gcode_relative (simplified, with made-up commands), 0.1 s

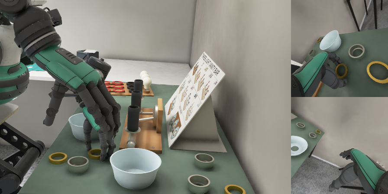R 425 -440 242, 0 -1 -100, 99 -16 0, 96, tips 15 -12 123, 21 106 124, 4 106 125, -13 107 122, -28 104 102. L 401 -106 15, -1 -1 -100, -76 65 0, 55, tips 15 -12 124, 24 -82 126, 6 -81 125, -10 -40 66, -21 -39 60. Base. Camera 534 -945 457, 0 95 -30, 100 2 6

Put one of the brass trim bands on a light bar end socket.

T2 G91 G1 X0.0 Y0.0 Z0.0 A0.0 B0.0 C0.0 S47.0
T2 M100 (thumb) 0.0 -1.3 0.0
T2 M100 (index) 0.0 2.5 0.0
T2 M100 (middle) 0.0 1.9 0.0
